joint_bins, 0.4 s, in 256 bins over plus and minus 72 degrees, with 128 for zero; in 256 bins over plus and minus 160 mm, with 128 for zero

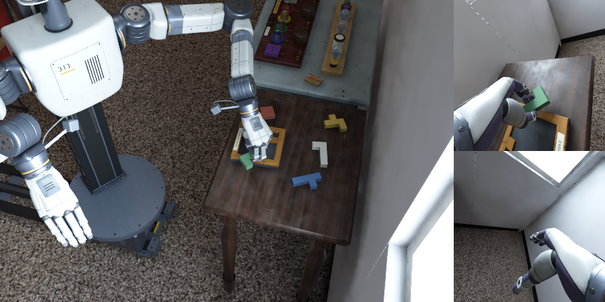R joints 91 45 -54 96 -114 100 -139, 600 -245 334, 0 0 -100, 100 0 0, 96, tips 15 -12 123, 21 106 124, 4 106 125, -13 107 122, -28 104 102. L joints 69 71 -77 111 60 -55 38, 551 323 61, 0 -1 -100, -99 15 0, 19, tips 15 -31 124, 23 -65 125, 6 -65 125, -10 -41 57, -22 -41 52. Torso joints 623. Camera 1203 -284 1209, -49 38 -79, 61 79 0

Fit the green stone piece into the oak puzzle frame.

128 128 128 128 128 128 128 255 128 128 128 128 128 128 128 128 128 128 128 128 128 128 128 126 136 130 117 179 137 47 9 128 128 128 128 128 128 128 128 128 128 128 127 128 128 128 128
